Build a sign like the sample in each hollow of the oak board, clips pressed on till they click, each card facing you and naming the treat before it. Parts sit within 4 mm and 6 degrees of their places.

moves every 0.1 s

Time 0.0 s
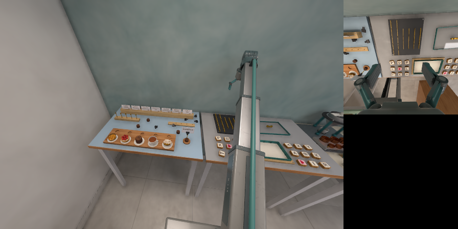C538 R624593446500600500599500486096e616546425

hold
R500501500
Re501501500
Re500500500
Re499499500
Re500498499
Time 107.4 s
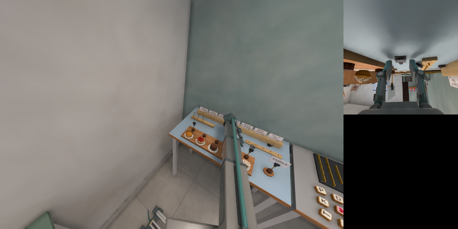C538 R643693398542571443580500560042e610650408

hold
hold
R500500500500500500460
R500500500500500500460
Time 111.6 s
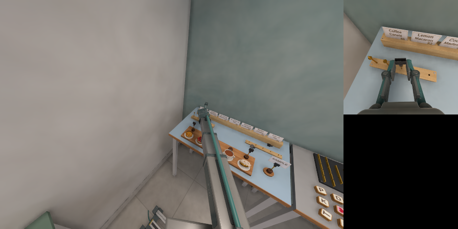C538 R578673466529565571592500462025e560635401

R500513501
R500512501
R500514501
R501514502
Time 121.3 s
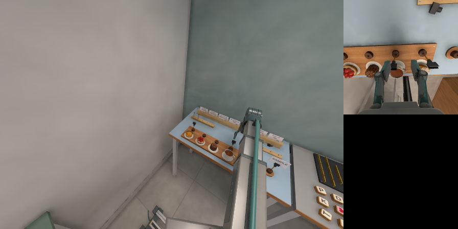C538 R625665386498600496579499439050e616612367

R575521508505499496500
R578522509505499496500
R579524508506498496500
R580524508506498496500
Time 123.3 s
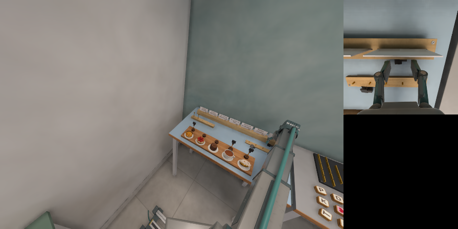C538 R703690395510598514582500443050e680633370

R500519500
R500514499
R500508500500500500476
hold
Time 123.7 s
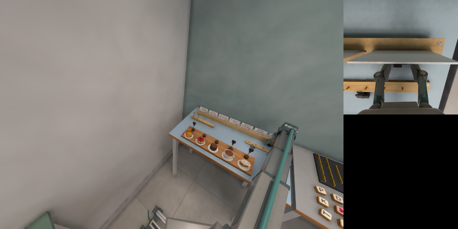C538 R703695395510599514582500443050e680637370

hold
R500500500
hold
hold
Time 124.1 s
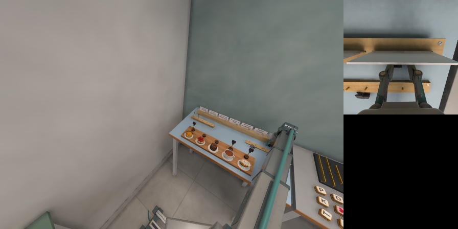C538 R703695395510599514582500443033e680637370

hold
hold
R500498500
R499492500
R496486502
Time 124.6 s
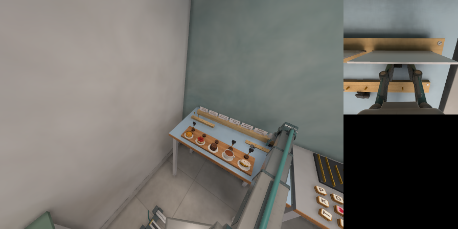C538 R703694395510599514582500443033e680637370

R486484506500502500500
R473487512500504500500
R455491519500507500500
R441493525500509500500
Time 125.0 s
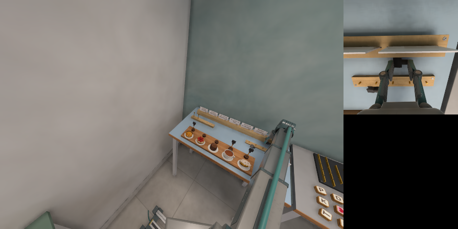C538 R697690398510598514580500440033e673633372

R430493530500510500500
R425493532500511500500
R422493534500511500500
R421494534500512500500
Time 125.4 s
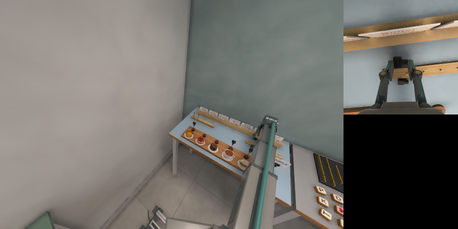C538 R678688406512598513574500433033e652631380

R423494533500512500500
R426495532501511501500
R438497527501509501500
R451502521500507501500
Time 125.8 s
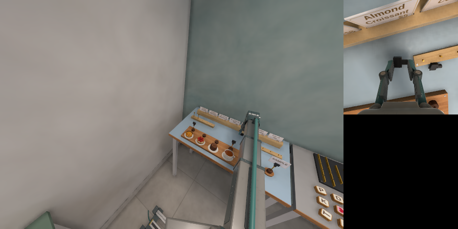C538 R651686417514598511564500423033e631630389

R468512514
R482522508
R492525503500501500500
R498523501
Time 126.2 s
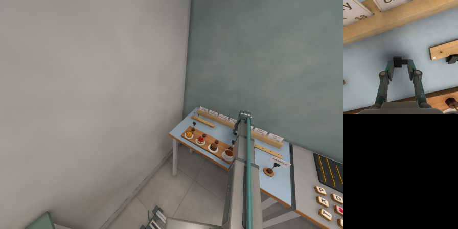C538 R643691420514599510561500421033e624634392

R499515500
R500508500
hold
hold
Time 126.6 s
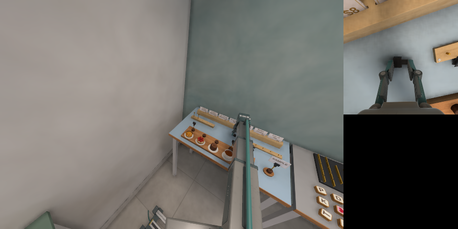C538 R643695420514598510561500421033e624637392

hold
R500500500500500500515
hold
hold
hold
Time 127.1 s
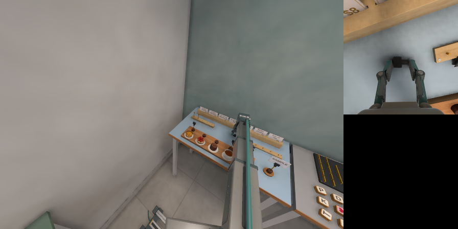C538 R643695420514599510561500421047e624637392

hold
hold
R500496500
R500487500
R500482500499498501494
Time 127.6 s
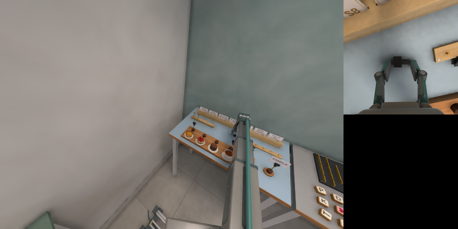C538 R643694420514598510561500421048e624636392

R500482500498493503500
R499488501494486507500
R499494502490476510500
R499497503485468513500
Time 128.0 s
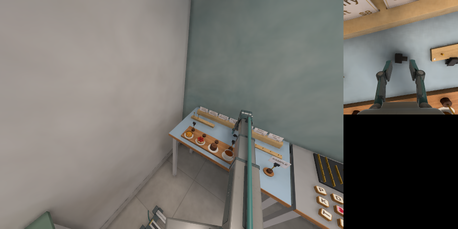C538 R643689421507599507570500428042e627632395

R499498503480461514500
R499499503477457514500
R499499503474455512500
R499499502473454509500
